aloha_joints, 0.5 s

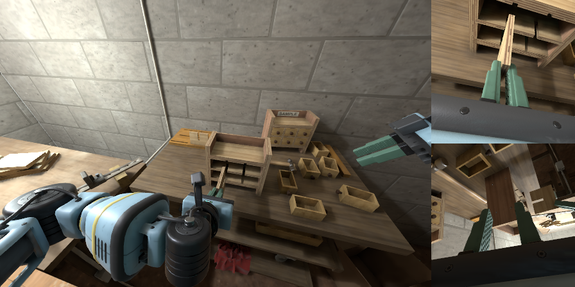R joints 87 77 -33 104 112 -87 -31, 476 -380 1096, 30 53 -79, -87 50 0, 32. L joints 99 20 -89 130 13 -96 -92, 471 -13 965, 84 -25 -49, -27 -96 3, 8. Torso joints 405. Base. Head -1 35. Camera 202 -2 1328, 82 -2 -57, -2 -100 0
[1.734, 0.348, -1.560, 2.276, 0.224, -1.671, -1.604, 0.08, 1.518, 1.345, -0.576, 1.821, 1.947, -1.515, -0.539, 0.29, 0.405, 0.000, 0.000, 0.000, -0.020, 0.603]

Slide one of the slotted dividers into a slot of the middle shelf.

[1.734, 0.326, -1.570, 2.200, 0.221, -1.647, -1.618, 0.00, 1.518, 1.344, -0.576, 1.820, 1.950, -1.516, -0.538, 0.29, 0.405, 0.000, 0.000, 0.000, -0.019, 0.603]
